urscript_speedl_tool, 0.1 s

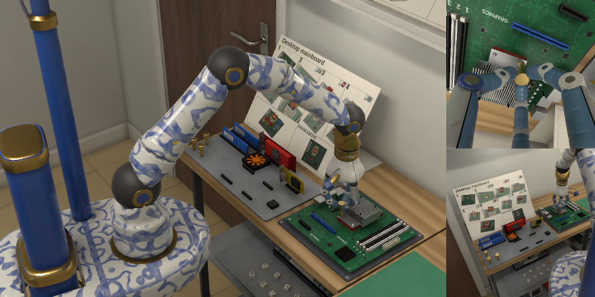R 260 1139 1369, 0 100 0, -44 0 90, 15, tips 0 -14 146, 15 8 146, -13 8 146. Base. Camera 1212, -2 57 82, 100 4 0

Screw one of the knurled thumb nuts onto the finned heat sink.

speedl(in_tool([0.005, -0.005, -0.002, 0.00, 0.00, 1.97]), a=5)
rq_move(255)
set_thumb([0.000, 0.000, 0.000])
set_index([0.000, 0.000, 0.000])
set_middle([0.000, 0.000, 0.000])
set_base([0.000, 0.000, 0.00])
